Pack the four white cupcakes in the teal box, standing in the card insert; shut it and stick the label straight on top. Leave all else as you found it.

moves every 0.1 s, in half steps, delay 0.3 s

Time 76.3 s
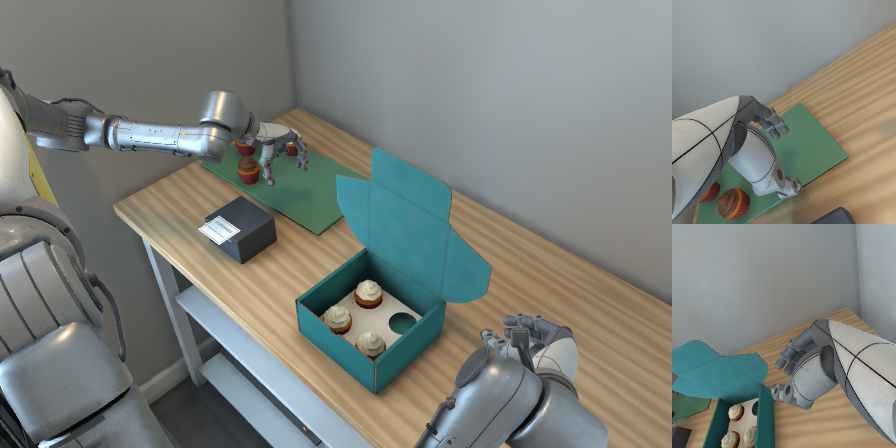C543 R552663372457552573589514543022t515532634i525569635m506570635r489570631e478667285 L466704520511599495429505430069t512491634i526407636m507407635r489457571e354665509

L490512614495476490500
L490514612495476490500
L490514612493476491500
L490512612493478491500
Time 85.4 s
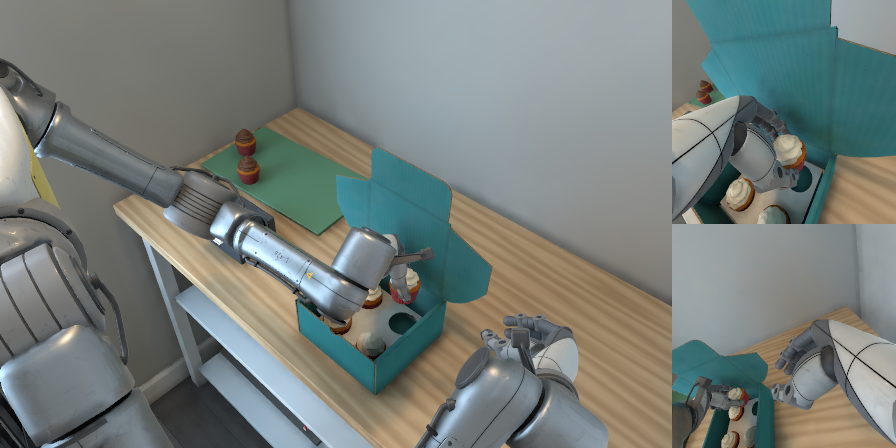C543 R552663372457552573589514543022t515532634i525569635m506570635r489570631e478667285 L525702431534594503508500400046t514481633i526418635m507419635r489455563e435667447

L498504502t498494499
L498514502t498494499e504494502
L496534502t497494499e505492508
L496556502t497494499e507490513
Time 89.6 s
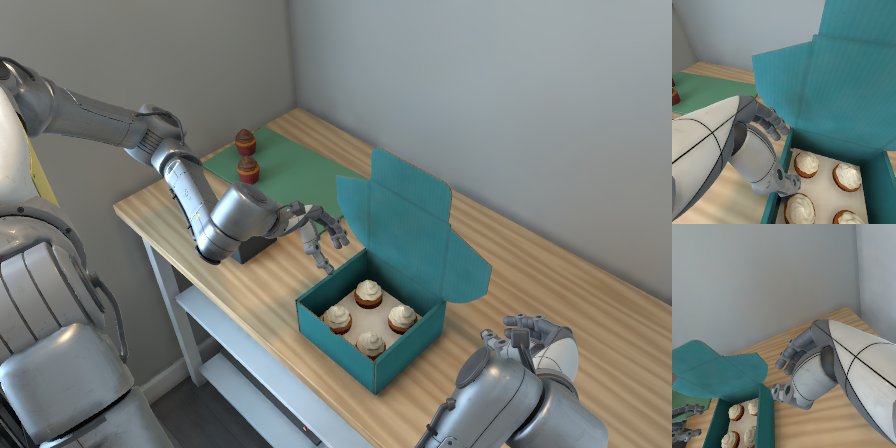C543 R552663372457552573589514543022t515532634i525569635m506570635r489570631e478667285 L492700450555580477476489403063t512489634i526410635m507410635r489457571e399665501

L460496609487520485500
L476498612487520485500e385442530
L488498605489518487500
L497500590493514489500
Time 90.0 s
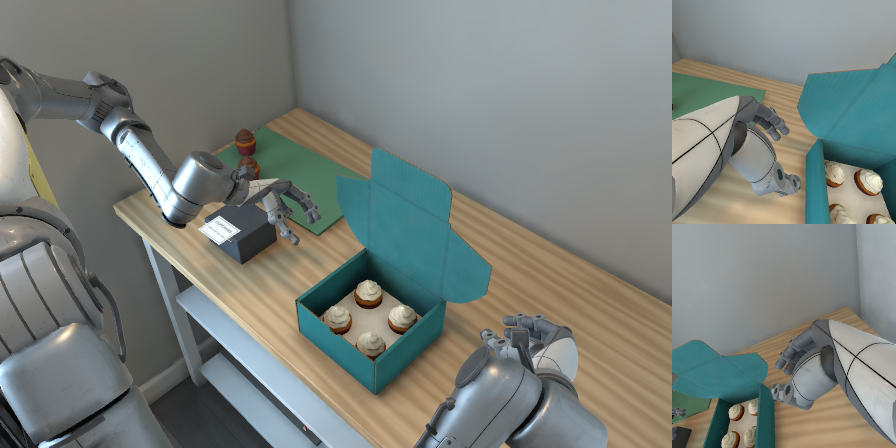C543 R552663372457552573589514543022t515532634i525569635m506570635r489570631e478667285 L477698469560571464462486409063t512489634i526410635m507410635r489457571e369653518

L503502564495508492500
L503502540496504494500
L501498518
hold
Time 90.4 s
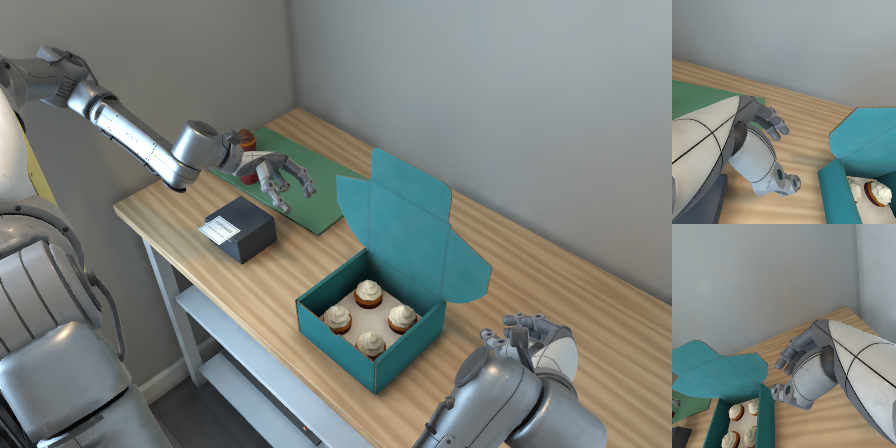C543 R552662372457552573589514543022t515532634i525569635m506570635r489570631e478667285 L474698489560563451449483416063t512489634i526410635m507410635r489457571e351643523

hold
hold
hold
hold
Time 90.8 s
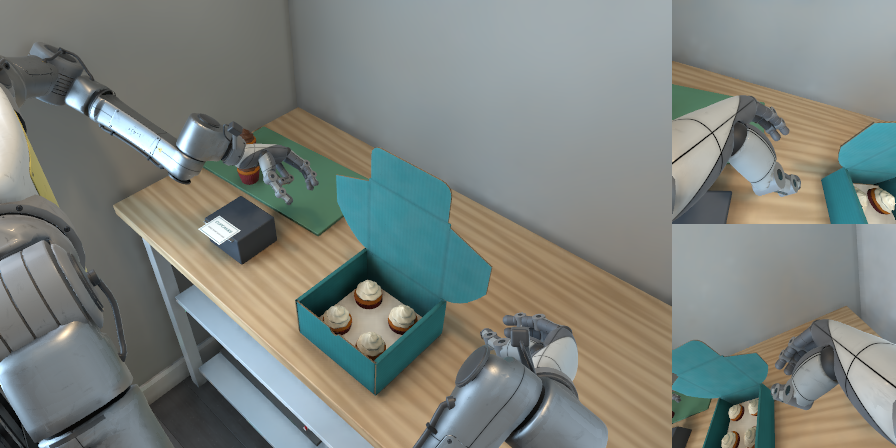C543 R552663372457552573589514543022t515532634i525569635m506570635r489570631e478667285 L475698494561561448446483417063t512489634i526410635m507410635r489457571e349642523

L500500500
hold
hold
L498500500
hold
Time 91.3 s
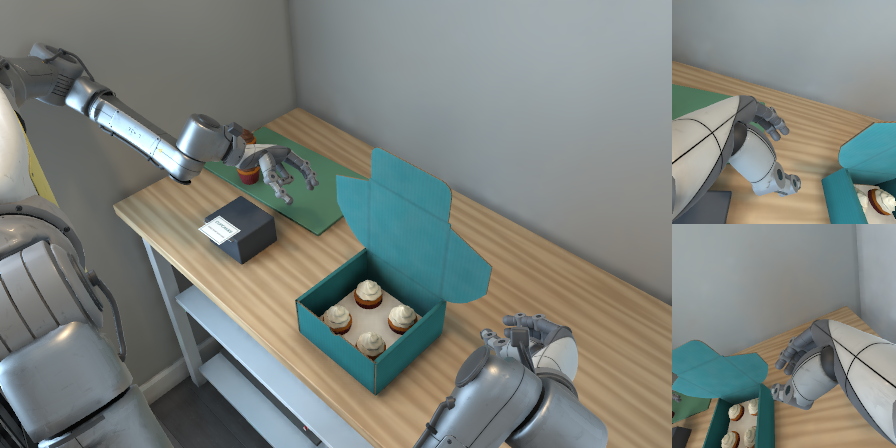C543 R552663372457552573589514543022t515532634i525569635m506570635r489570631e478667285 L475698494561561449447483417063t512489634i526410635m507410635r489457571e349642522

hold
Lt500501500i500498500m500501500
Lt499505501i498493501m499511497
Lt498513501i494486501m499531480
Lt497517500i492483500m499538460
Lt498515498i494490499m500526455
Li498493498
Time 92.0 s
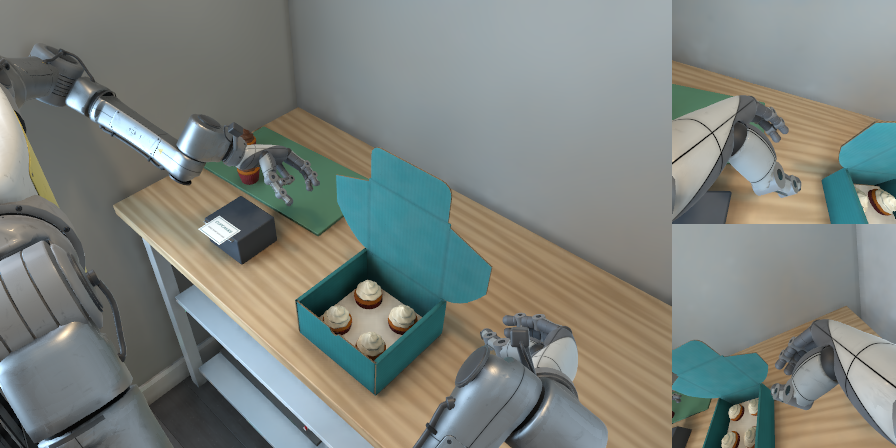C543 R552663372457552573589514543022t515532634i525569635m506570635r489570631e478667285 L475698494561561449447483417065t512492634i525404636m506418633r489457571e349642522

Li498497499m501503486
Lm501502494
hold
B498498500
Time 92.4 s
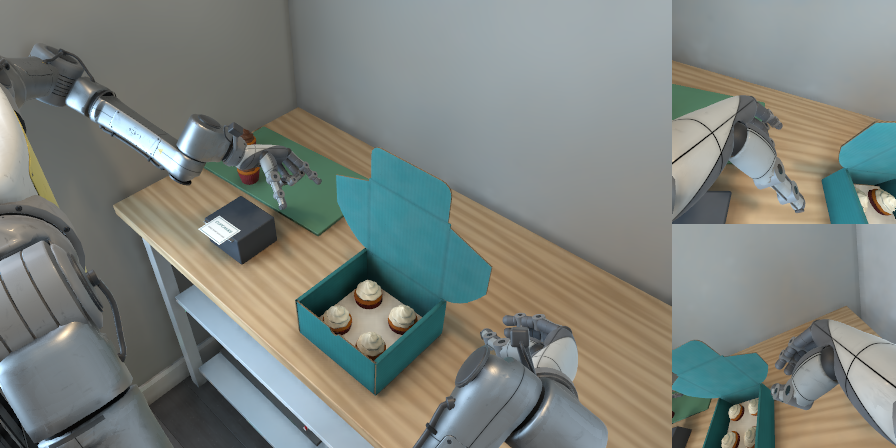C543 R552663372457552573589514543022t515532634i525569635m506570635r489570631e478667285 L475698494561561449447483417073t509509633i518389635m506451585r489457571e349642522

B493491501
B484480502
L497494492500500500500 B476468504
B469459504
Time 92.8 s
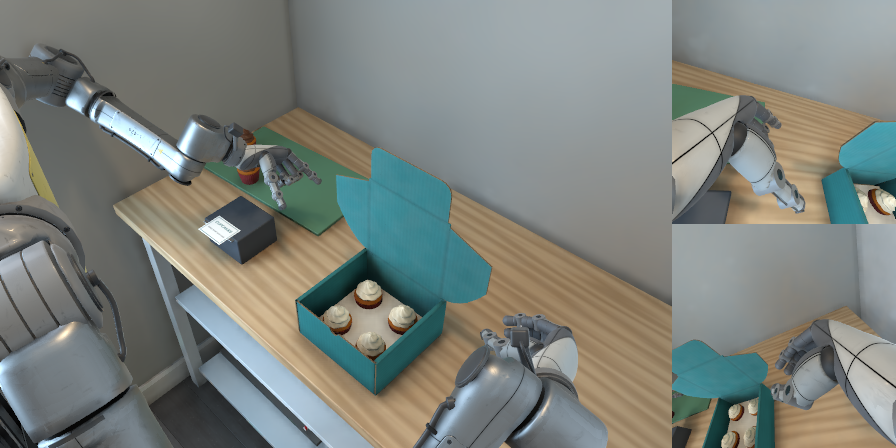C543 R552663372457553573589514543022t515532634i525569635m506570635r489570631e478667285 L475699494561561449447483417073t509510633i516388634m507453580r489457571e349642522

B464453505
R500500494502500500500 B462451505
B463452505
B466456504
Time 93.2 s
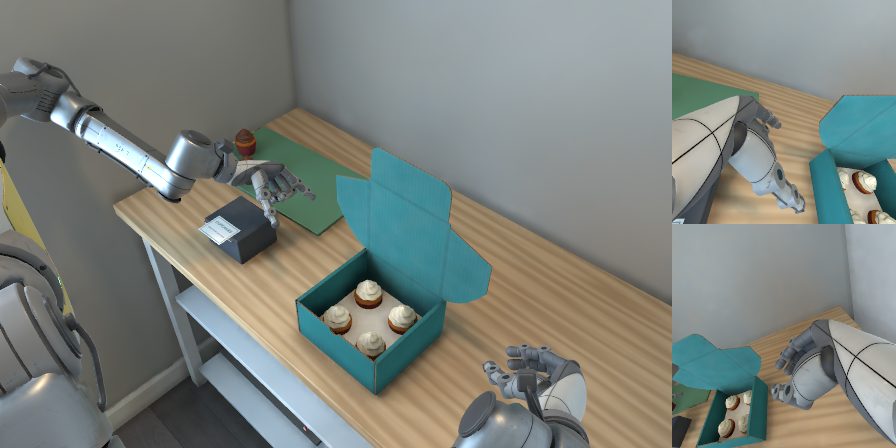C543 R550662356456553573589514544022t515532634i525569635m506570635r489570631e478667270 L472698477561560449447483417073t509510633i516388634m507453580r489457571e346642507

B471462504
R498498506 B478471503
B486482502
hold
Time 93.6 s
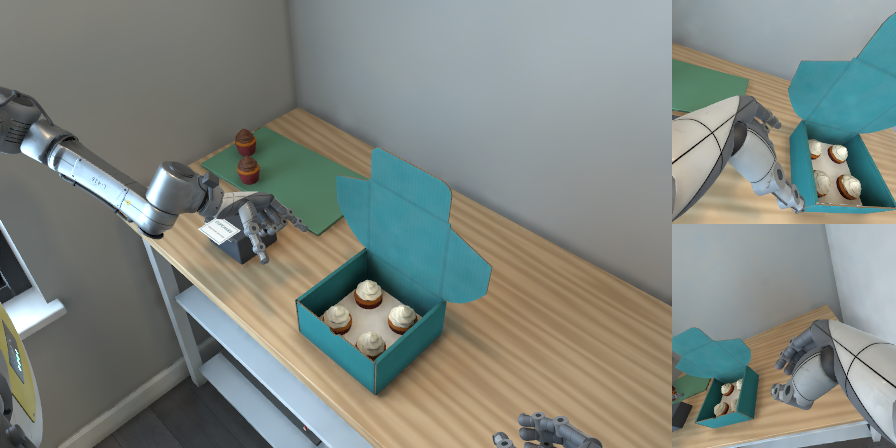C543 R549663333455552573588514545022t515532634i525569635m506570635r489570631e477667247 L469698453562561450449483416073t509510633i516388634m507453580r489457571e343642481

L497502508
hold
hold
hold
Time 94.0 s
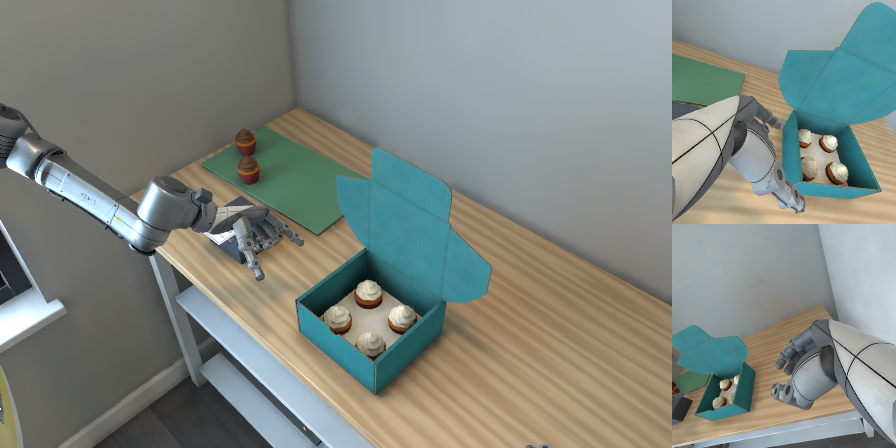C543 R549663325454552572588514545022t515532634i525569635m506570635r489570631e478667237 L468698445562561450449483416073t509510633i516388634m507453580r489457571e341642470

hold
hold
hold
hold
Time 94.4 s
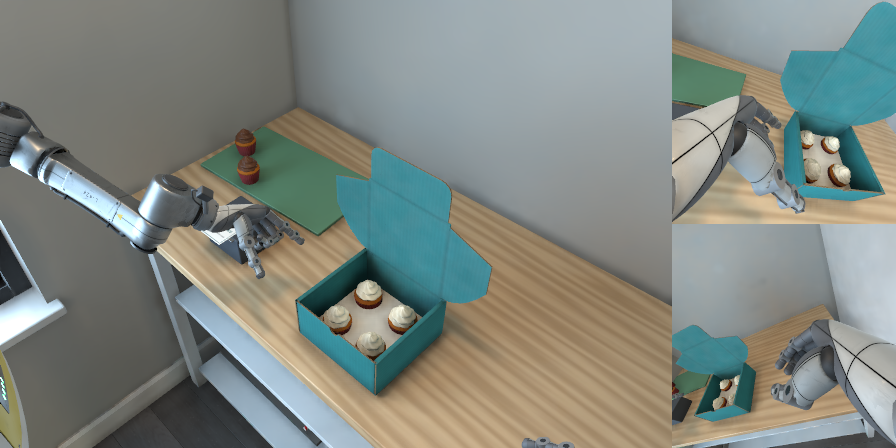C543 R548663327454552572588514545022t515532634i525569635m506570635r489570631e477667237 L468698446562561450449483416073t509510633i516388634m507453580r489457571e341642471

hold
hold
hold
hold
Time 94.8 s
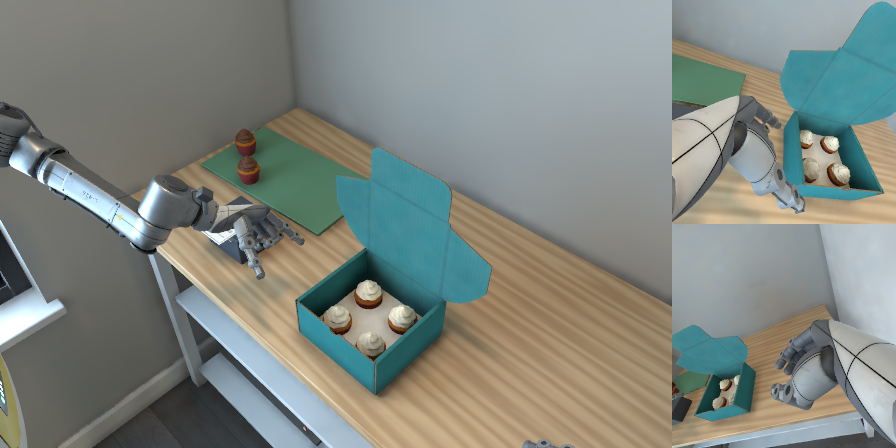C543 R549663326454552572588514545022t515532634i525569635m506570635r489570631e477667237 L468698446562561450449483416073t509510633i516388634m507453580r489457571e341642471

hold
hold
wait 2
R499500508 L499494508t501495501i500505501
R501504520 L505490518t501492501i500509501
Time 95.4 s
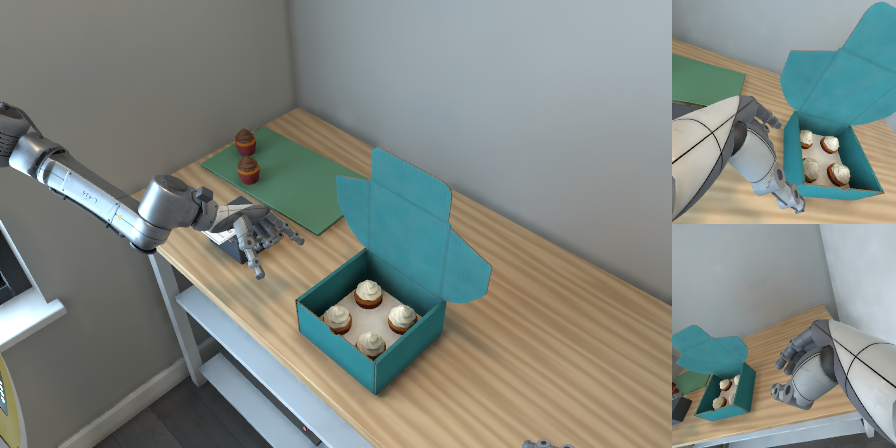C543 R549663326454552572588514545022t515532634i525569635m506570635r489570631e477667237 L468698446562561450449483416073t509510633i516388634m507453580r489457571e341642471

R507508543498498500500 L511484537t502490501i500511501
R511512563 L518480555t502490500i500510500
R514518583496498500500 L525474574t502490500i500510500
R515522597496498498500 L528468586t502490500i500510500
R517522602496498498500 L529464592t502489500i500510500e534446523
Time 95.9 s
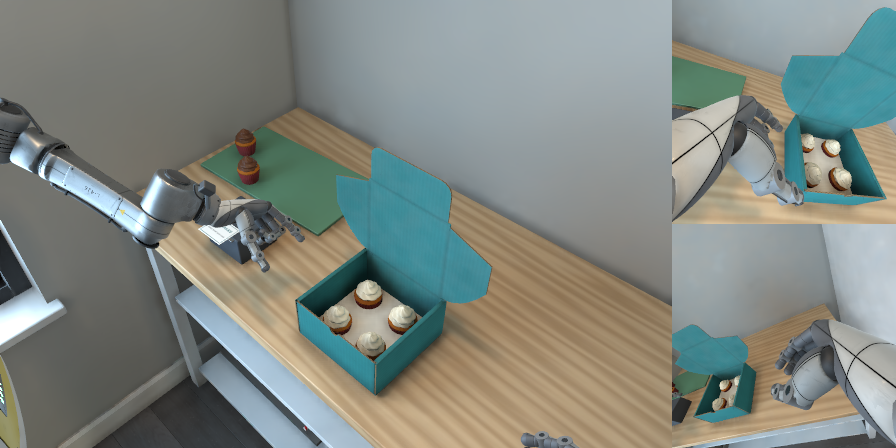C543 R549664331454552572588514546022t515532634i525569635m506570635r489570631e479668240 L469697450562561450449483416061t510502634i516398636m507453580r489457571e342640472

R517522602496498498500 L529462592t502489500i500510500e540442523
R518522602496498498500 L531462593t502490500i500511500
R518524604496500498500 L534466587t502491500i500511500
R518524604496500498500 L543472565t501493500i500511500
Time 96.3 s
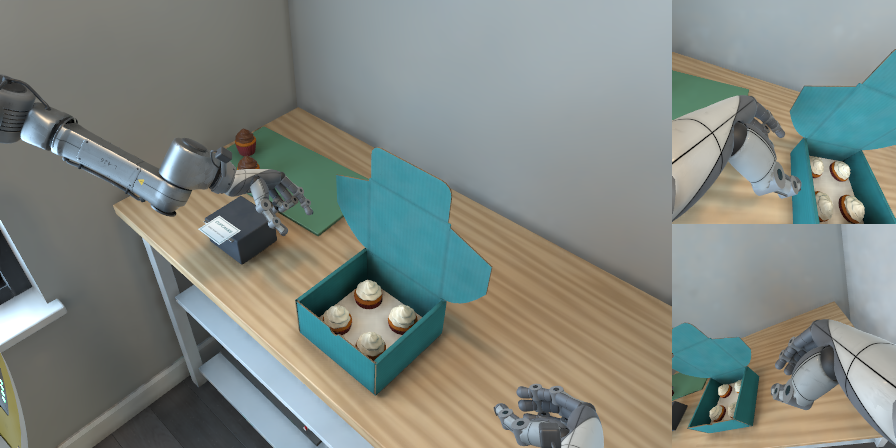C543 R553669350453554569587515547022t515532634i525569635m506570635r489570631e487669253 L476691467562560450449482416041t512489634i516411636m507453580r489457571e347631476

R518522604496498498500 L547480540t501493501i500506500
R518522602496498498500 L539492511t501492501i499506500
R518522602496498498500 L524498496t500500499i500504499
R517524600496500498500 L511500491t500496498i501509498m500500497r500500497
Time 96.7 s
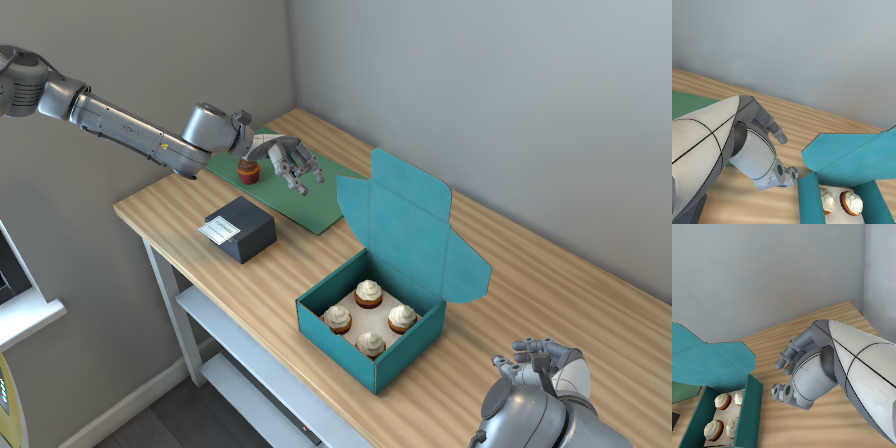C543 R557673369452556567586516548022t515532634i525569635m506570635r489570631e494669271 L482685484562560450449482416024t514478634i517423636m507453580r489457571e356620479

R517522598496500498500 Lt501497500i500501500m499500500r499500500
R514520587496500498500 Lt500496500i500502500m499500500r499500500
R513516573496500498500 Lt500496500i500502500m500500498r500499498
R508510549 Lt500501500i500498500m500500501r501500501
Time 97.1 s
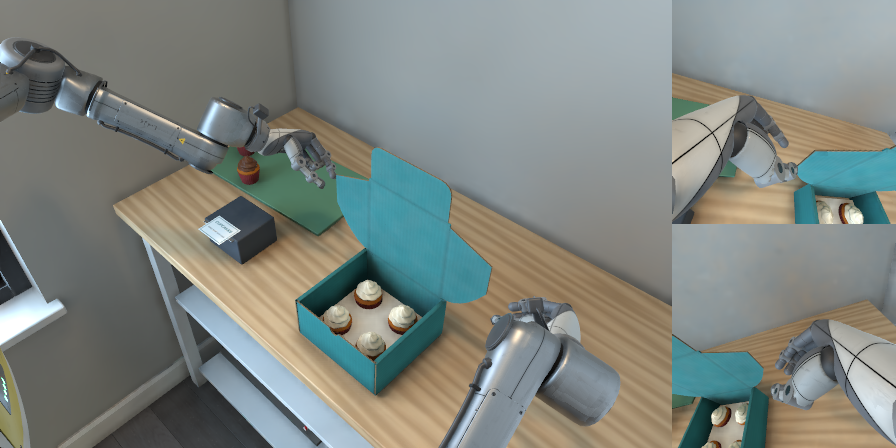C543 R561679391450558564585517550022t515532634i525569635m506570635r489570631e499665290 L490684487562560450449482416015t515472634i516430635m507453580r489457571e362620479

R506504529 Lt500500501
R501502508 Lm500500502
hold
R498500496500500500500
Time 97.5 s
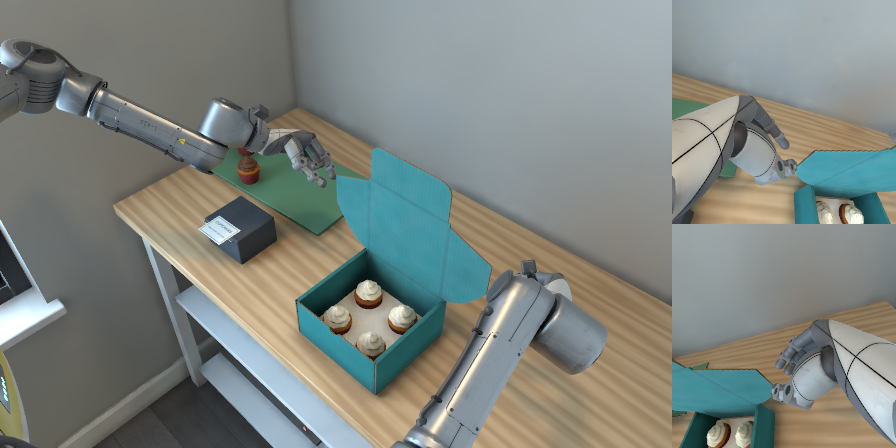C543 R564683410450561562584518551022t515532634i525569635m506570635r489570631e502659306 L490684487562560450449483416009t516468634i517433635m506453578r489456569e362620479

Li499500500
hold
R498498498
hold
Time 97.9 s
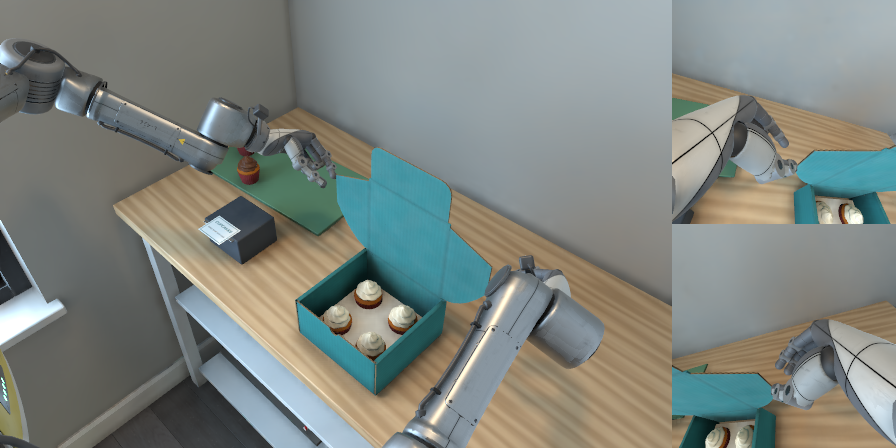C543 R565684411451561562585517550022t515532634i525569635m506570635r489570631e502659307 L490684487562560450449483416011t515468635i517430635m507453580r490457571e362620479

R498498494 L498496496
R501498492 L498496494
hold
hold
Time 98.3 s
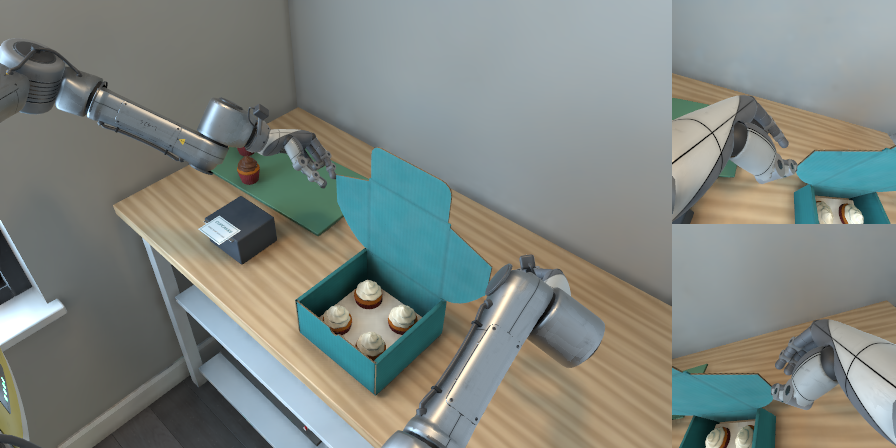C543 R565684412450561562585517551022t515532634i525569635m506570635r489570631e502659308 L490684487562560450449483416011t515468635i516430635m507453580r490457571e362620479

hold
R490498505 L507498488
R481496515 L516496477500498500500
R470498526 L525496466500496500500
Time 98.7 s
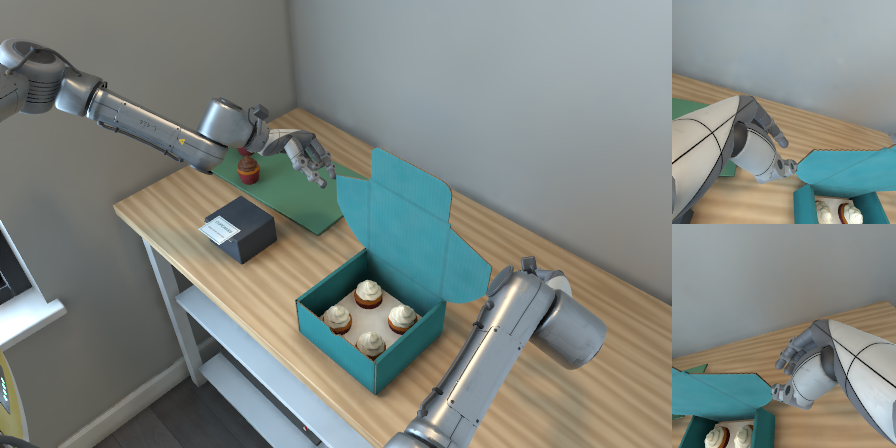C543 R565684411450561562585518550022t515532634i525569635m506570635r489570631e502659307 L490684486562560450449483416011t515468635i516430635m507453580r490457571e362620479

R466498530 L529498462500496500500
R470498526 L526498468e533512494
R479498518 L520498475500498500500e528504496
R487496509
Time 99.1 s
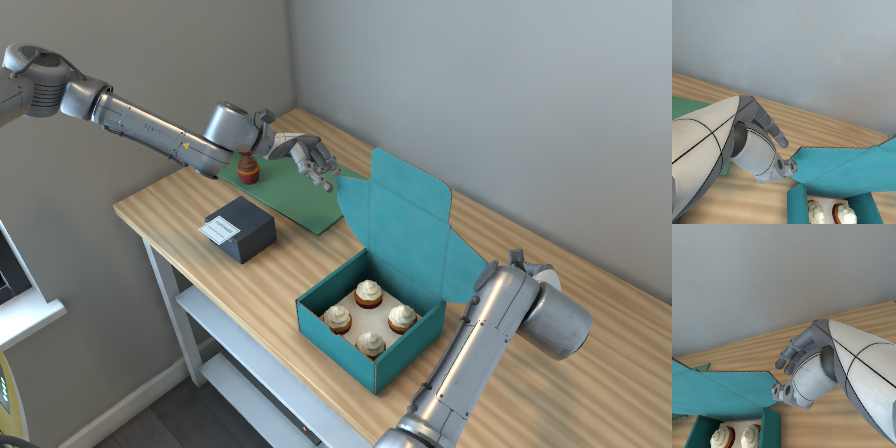C543 R561684415450561562585518551022t515532634i525569635m506570635r489570631e500660309 L494683482563560451451483415011t515468635i516430635m507453580r490457571e364622479

L502498494
hold
Ri500499500m500498500r500498500 Lt501497499i500501500
R498498498t501504501i500496500m500495500r500495500 Lt501493499i500504500
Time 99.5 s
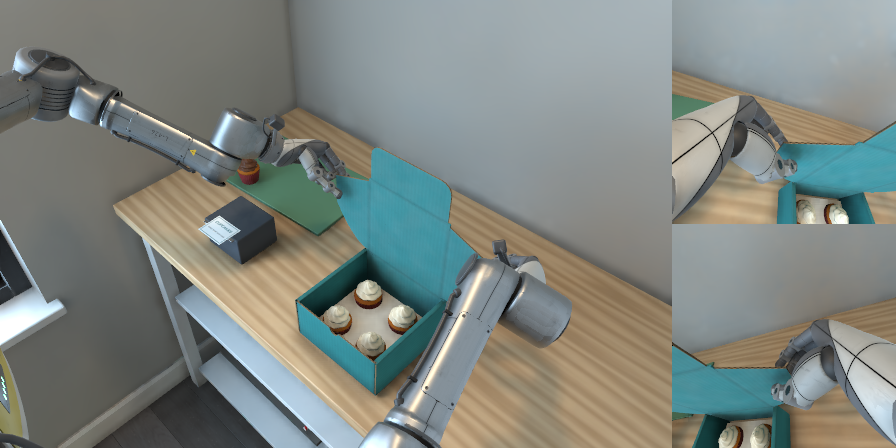C543 R557684419450561562585518550022t515532634i525569635m506570635r489570631e498661311 L497684478563560452452482414011t515468635i516430635m507453580r490457571e368623478

Ri500496500m500495500r500495500 Lt501494500
Rt501504500i500495500m500495500r500495500 Li500504500
Rt501505500i500495500m500495500r500495500 Lt500497500i500504500
Rt501505500i500495500m500495500r500494500 Lt501496500i501504500
Rt501504500i500495500m500495500r500497500 Lt501496500i501504500
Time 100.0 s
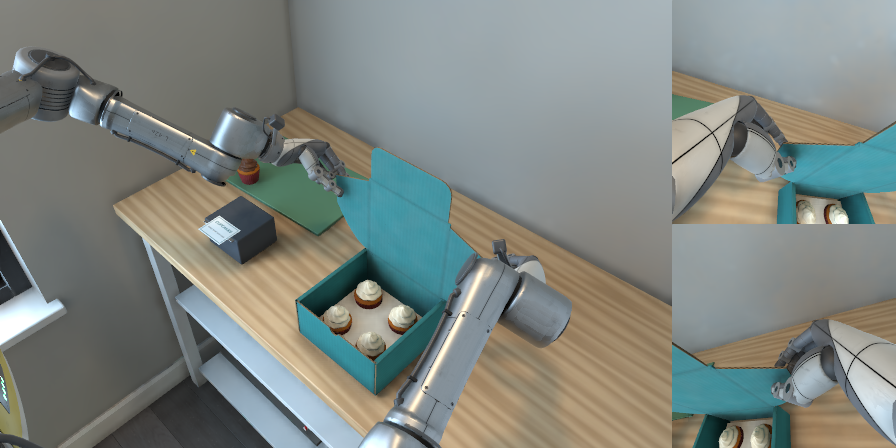C543 R557684419450561562585518550016t516534635i525566635m506566635r489566631e498661311 L498684478563560452452482414004t516463634i517433635m507453580r490457571e368623478

Rt500499500i500495500m500495500r500500499 Lt501496500i501504500
Ri500495500m500495500 Lt501496500i500504500
Rt501505499i500499499m500500499r500498499 Lt501496500i500504500
Rt501511498i499498499m500500499r500499500 Lt500499499i500501499
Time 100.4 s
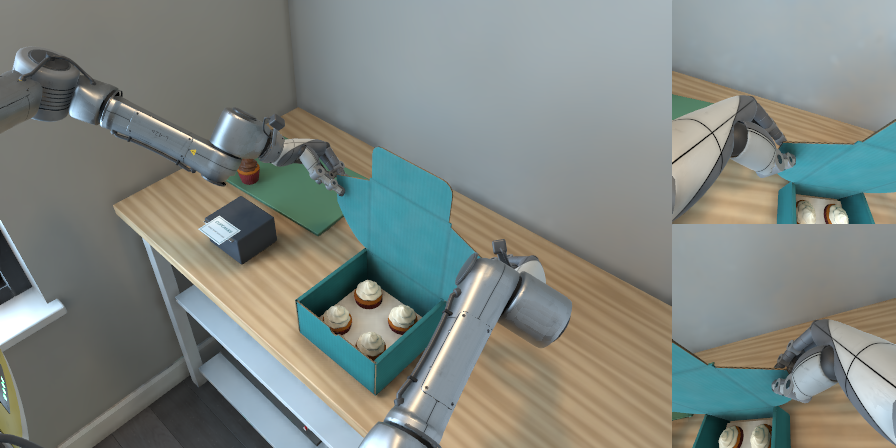C543 R557684419450561562585517550006t516538635i525560635m506560635r489562632e498661311 L498683478563560452451482414000t517459634i518438635m507453580r490457571e368623478

Rt502514496i499497498m500499498 L498498496t501494498i501505498m500500499r500500499
Rt501512496m500496498r500498499 Lt501490496i502509496m500500497r500500497
Rt501511496i499496498m500494497r500496499 Lt501489496i502511496m500500496
R498498496500502500500t501511497 L498498496500498500500t501490496r500500497
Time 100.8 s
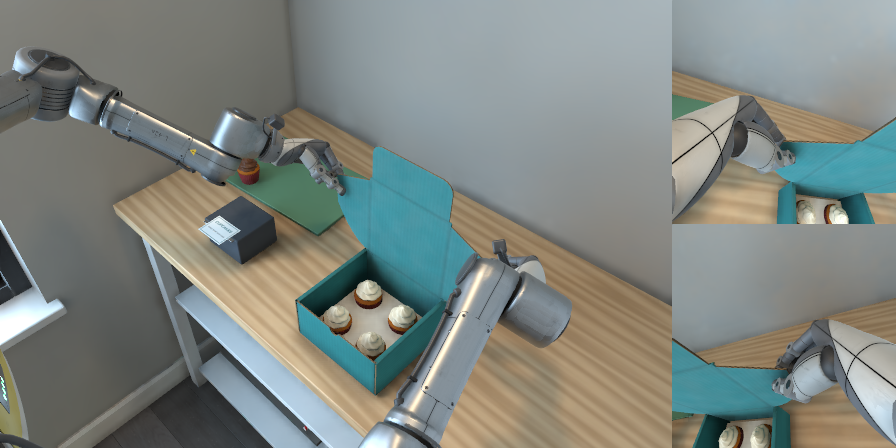C543 R557684419450561562585517551002t517539635i525556635m506559635r489562631e498661311 L497683478563560452451482414000t517457635i517440636m507453580r490457571e368623478

R493498491500512500500t501511497i500497499m499494498r500497499 L495498492500488500500t500490496m500500497r500500497
R487498489500524500500t501511496m499495498r500497499 L491498485500476500500t500490497m500500497r500500497
R479498486500534500500t501511496 L488498479500468500500t500490497m500500497r500500497
R475500486500538500500t501511496i499498499 L488498473500466500500t500490497m500500497r500500497
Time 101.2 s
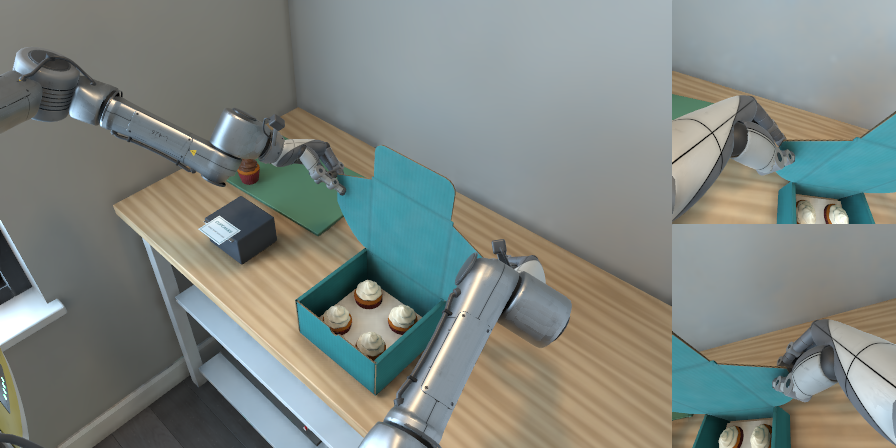C543 R557684419451561562585517550000t517541634i524555634m507558635r489562632e498661311 L498684478564560452452482414000t518456634i518441635m507453576r490457568e368624478

R469500486502538502500t501512497 L488498469500464500500t500490496m500500497r500499497e505558480
R465500487502538502500t501512497r500496498 L489498465500464500500t500491496m500500497r500499497e508574473
R461500487500540500500t501511497 L489498457500464500500t500491497m500500497e517588461
R455500489500540500500t500511496e445536506 L490498451500462500500t500492497m500499497r499499498e526596452
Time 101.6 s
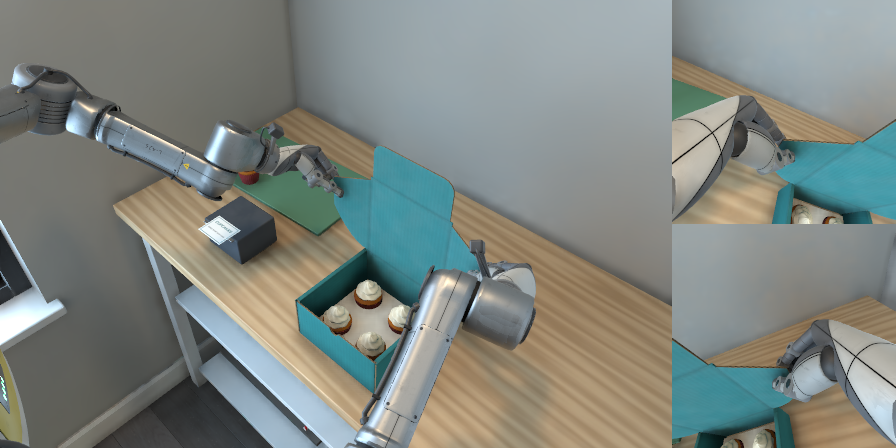C543 R555683417466562571594517531000t517540634i524554634m506558636r489563632e490671308 L496684476572561466470482406000t518456634i518441635m507453573r490457564e366631476

R449502490502540502500t500511496r500497499e460526495 L492500445500462500500t500492497e537602439
R446502494502540502500t500510497e468520496 L498500440500462500500t500492497m500499499r500498499e550604427
R444502500502536502500t500510497e471516508 L507502436500464500500t500492497e558594420
R441502508500530500500t500510497i500496499e475510514 L511500437500468498500t500492497r500499500e562580420
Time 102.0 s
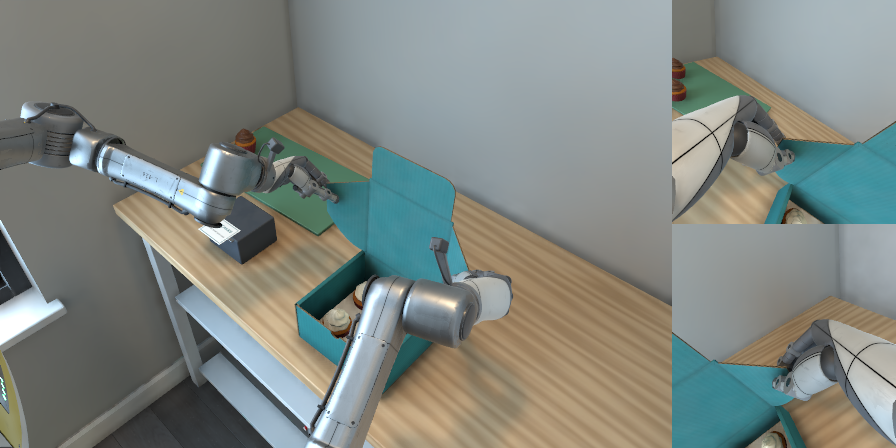C543 R548683414487561578599516504000t517541634i524555634m506558635r489562631e478681308 L493683470578561486497482402000t518455634i518440635m507452569r489455561e367647470

R443500514500524500500t500509497r500501500e485504515 L514500441500476498500t500492497e560566422
R449500518500518500500t499509497r500501500e495498516 L518498447502482500500t500491497e556554428
R458498519500510502500t499509497e501496516 L521498457502488500500t500491497e549538439
R465500517500506502500t499509497e503494512 L519498463500494500500t500491497e538526453
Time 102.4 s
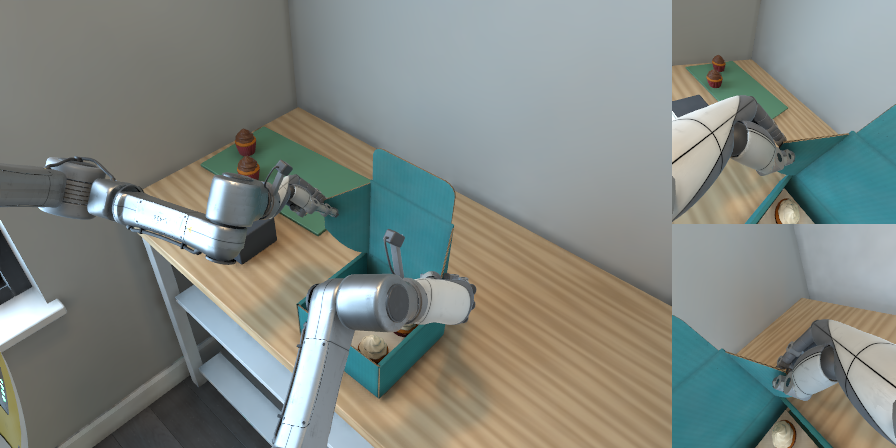C543 R538683414507561579596517478000t517542634i524557635m506558635r489560630e471685308 L493683459579561507522482404000t518455633i518441635m507452568r489453560e376666455

R471504510502502500500t499509497e504498500 L510504471500496498500t500490497e519522463
R472510500504500496500t500510497e503502484 L500510472504498494500t501490497e503524466
R469522488506498494500t500510496m500496498e501510462 L486520469507502492500t501489497e481534460
R466532477511496493500t500510496e488518451 L476530466509504491500t501489497i502513496e464544451
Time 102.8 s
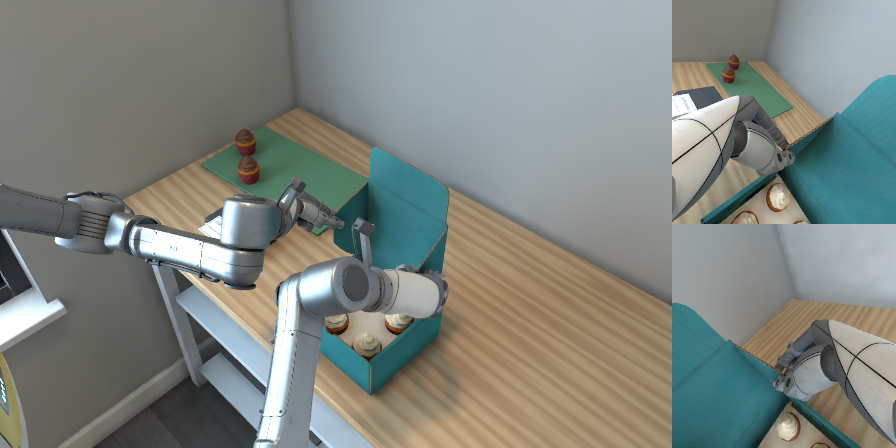C543 R530683417516561578593517468001t517541634i525559636m506558635r489561630e470685310 L496683451578561515531483407000t517457634i518440635m507451568r489453560e385675442

R464542473511496491500t500511496i498492497e472524446 L473540462511504489500t501489496e456546447
R464550471511496489500t500511497e462526447 L473548464511502487500t501489496e450544444
R468556474513494489500t500511497e462524445 L474554466511504487500t501488496e444544438
R474558474513494489500t500510497e454524450 L474558472513508487500t501489496e441542435
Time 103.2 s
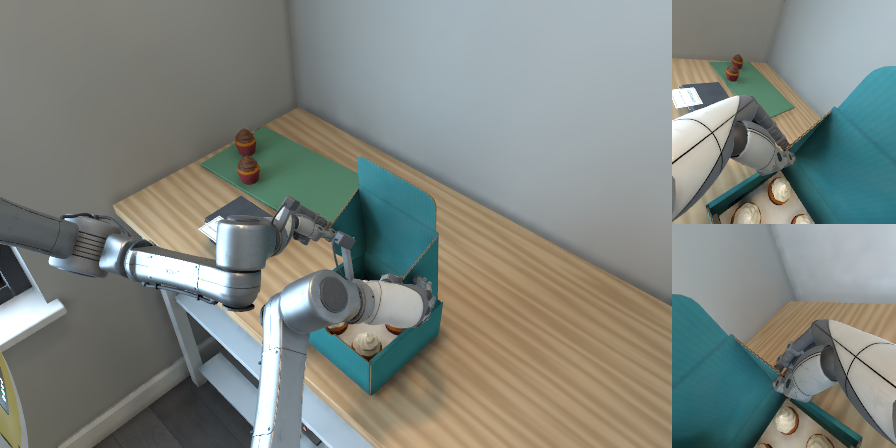C543 R525687414520556580593514467003t517540634i526559636m507558635r489561630e469687303 L493687446580557519532485406000t517458635i518439636m507451568r489453560e382682434

R482558477511492489500t500511497i498491497e457520457 L478558478513510489500t501489496e440532443
R487554481509488491500t500511497 L481554487511512491500t501489496e447522458
R493544485505488492500t500511497m500496499 L487542491507512492500t501489497e458512475
R499532490502488494500t500511497 L490532495504512496500e469506490
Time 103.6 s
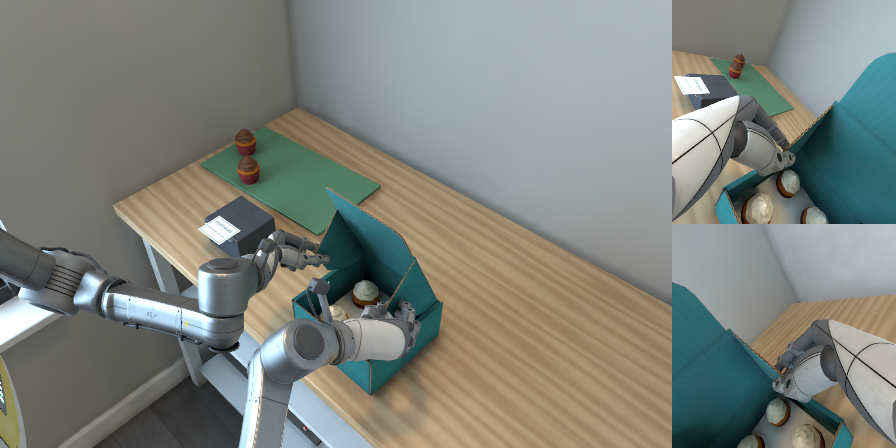C543 R519696408524547585595508470003t517540634i525560636m507558635r489561630e460692292 L487696441585547523530492405000t517458634i518439636m507451568r489453560e370691421

R500518496t500511497i498490496 L496518498e482502499
R500510498t500512497i498489496 L500508498500506500500e494500502
Rt501512496i498490496
Rt501512496
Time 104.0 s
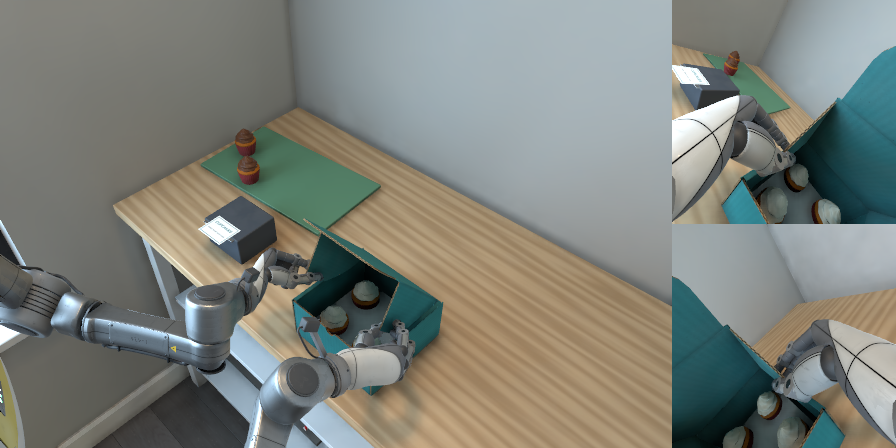C543 R518705405521541589597502476004t517539635i525560636m507558636r489561630e456694285 L484704439589541521524497403000t517458634i518439636m507452568r489453560e361694415

Rt501509498i498493498m499497499
Rt500503500i500498500m500499500 Lt501490497i501511496
Rt500499500i501500500m500501500 Lt501491497i501510496
Ri500501500r500501500 Lt501492498i501509497
Rt500500499m500502500r500502500 L502502496m500500501r500500501
R500500500t500499500i499501500r500502500 Lt501493498
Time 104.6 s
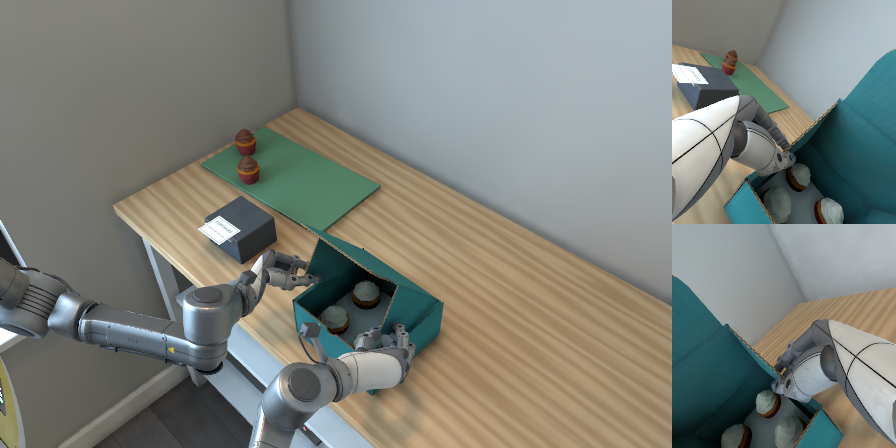C543 R518705405520541589597502477006t516537635i526561636m507558636r489561630e456694284 L483705439589540520523498403000t517458635i518439636m507451568r489453560e360694415

Rt499497500i500503499m500503500r500504500 Li500509497m500500502r500501501
Rt499496500i500505499m500504500 Lt501493498i500508497r500501501
Rt500497500r500502500 Lr500501501
Rt500501500i500502500m500504500 Lm500501501
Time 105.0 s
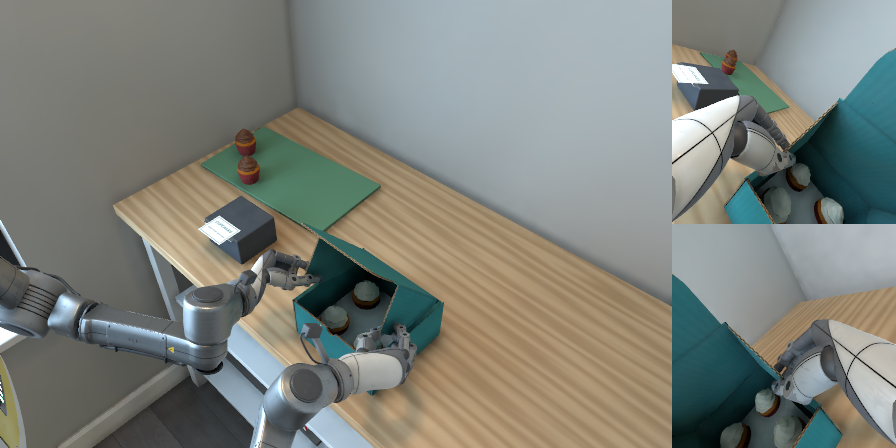C543 R518706405520541589597502478009t516536635i525562636m507560636r489563630e456694284 L484705439589541520523497403000t517459635i518439636m507452569r489453561e360694415

R498498498t500501500m500503499r500501501 Lr500500501
R491496489t500498500i500503500m500506499r500505501
R481494481t499494500i499507500m500508500r500508501
R474490468t499491499i499510500m500510500r500510500
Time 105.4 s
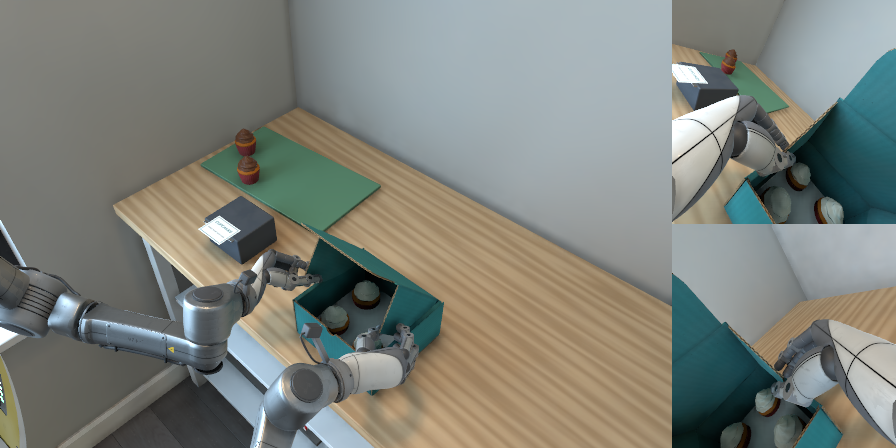C543 R518706405519541589597502478016t516534635i525567635m507565636r489566630e456694284 L484705439589541519522497403000t517458634i517438636m507452570r489455562e360694415

R471486462t498490499i500511500m500510500r500511500
R480482470498496500500t498489500i500510500m500510500r500511500
R493474487496492498500t498489500i500510500m500510500r500511500
R502456496488488495500t498489500i500510500m500511500r500511500e553480484
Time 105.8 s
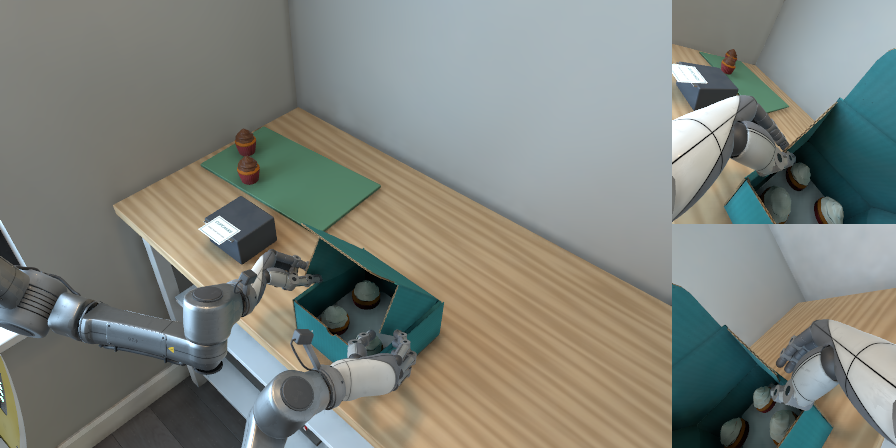C543 R514705400519542589597502478032t515527634i525575635m507575635r489575631e454695281 L484705439589541519522497403000t517458634i517438636m507452571r489454563e360694415

R504436496482484495500r500507500e577470484
R506418494478478494500i500504500e600456483
R504408494474474494500e611442486
R504404496473472492500e617430495 Lt500494499m500500501
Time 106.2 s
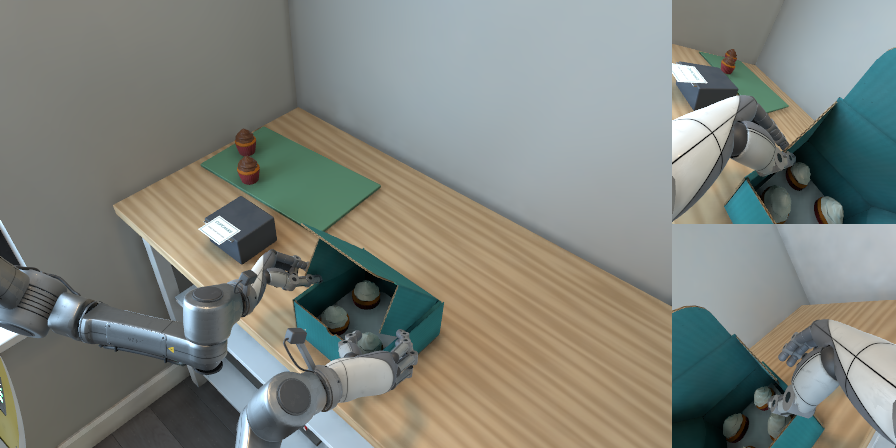C543 R512699398516545588598500482055t513515634i525587635m507587635r489588631e457693275 L484705439589541519522497402000t517458634i517438636m507452571r489454563e360694415

R504406500473472490500e612422502
R504412506473472490500e605416512
R501416510473472490500e599412519
R499422516473472490500e590412527
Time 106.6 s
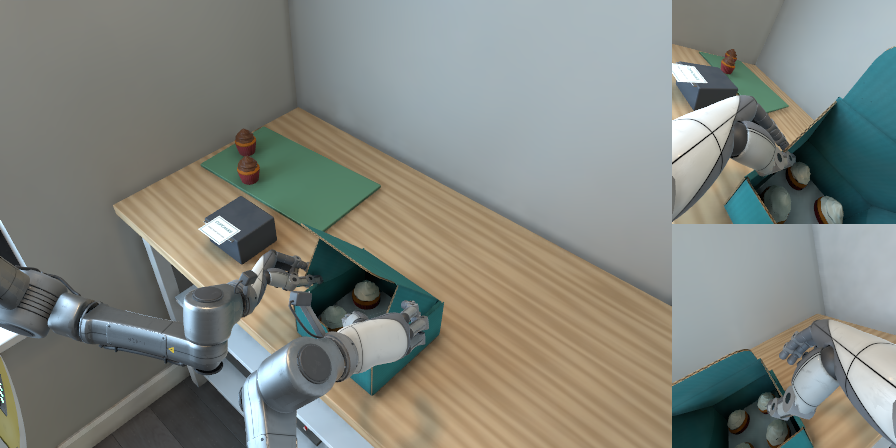C543 R513680396502561579600493503063t512511634i525590635m507591635r489591631e478682273 L484706439589541519522497402000t517459635i517438636m507453571r489454563e360694415

R498426522475472490500e582410534
R498436530475472488500
R495446540475472486500
R492464556475472484500
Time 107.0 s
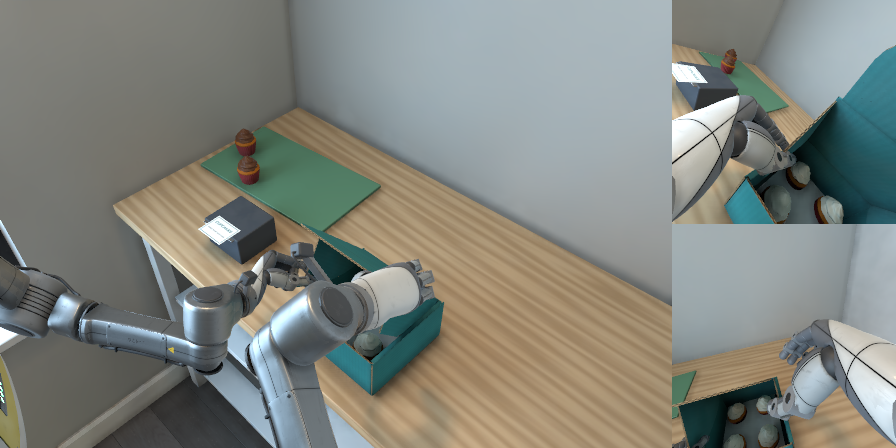C543 R513665398494574567597488522063t512511634i525590635m507591635r489591631e499664276 L484706439589541519522497402000t517459635i517438636m507452572r489454563e360694415

R487480571477472484500
R484498583479472482500
R481508587481472481500 Lt500493498
R480516575485476483500e502470574
